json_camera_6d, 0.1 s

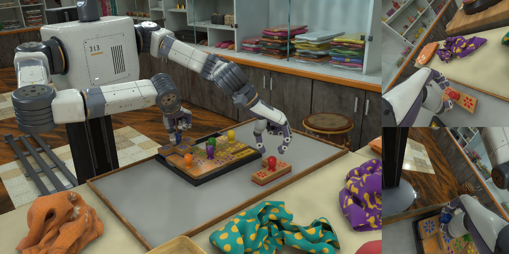R -49 40 1155, 9 92 38, 20 -39 90, 12, tips 15 32 124, 24 58 126, 6 59 125, -10 43 56, -22 42 51. L 219 58 988, 8 92 39, -100 5 9, 33, tips 15 -23 124, 24 -70 125, 6 -71 125, -10 -41 66, -21 -39 59. Base. Camera 546, -7 -92 -39
{"right": {"position": [-0.049, 0.040, 1.155], "rotation": [-0.975, 0.007, 0.221, 0.201, -0.389, 0.899], "gripper": 0.012, "thumb": [0.015, 0.032, 0.124], "index": [0.024, 0.058, 0.126], "middle": [0.006, 0.059, 0.125], "ring": [-0.010, 0.043, 0.056], "little": [-0.022, 0.042, 0.051]}, "left": {"position": [0.219, 0.058, 0.988], "rotation": [-0.060, 0.393, -0.918, -0.995, 0.047, 0.085], "gripper": 0.033, "thumb": [0.015, -0.023, 0.124], "index": [0.024, -0.070, 0.125], "middle": [0.006, -0.071, 0.125], "ring": [-0.010, -0.041, 0.066], "little": [-0.021, -0.039, 0.059]}, "base": [0.000, 0.000, 0.000]}

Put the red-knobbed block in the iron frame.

{"right": {"position": [-0.048, 0.045, 1.157], "rotation": [-0.975, 0.007, 0.222, 0.202, -0.389, 0.899], "gripper": 0.000, "thumb": [0.015, 0.043, 0.121], "index": [0.023, 0.053, 0.123], "middle": [0.006, 0.054, 0.123], "ring": [-0.010, 0.043, 0.056], "little": [-0.021, 0.041, 0.052]}, "left": {"position": [0.220, 0.058, 0.988], "rotation": [-0.060, 0.393, -0.918, -0.995, 0.047, 0.085], "gripper": 0.033, "thumb": [0.015, -0.023, 0.124], "index": [0.024, -0.071, 0.125], "middle": [0.006, -0.071, 0.125], "ring": [-0.010, -0.040, 0.066], "little": [-0.021, -0.039, 0.059]}, "base": [0.000, 0.000, 0.000]}
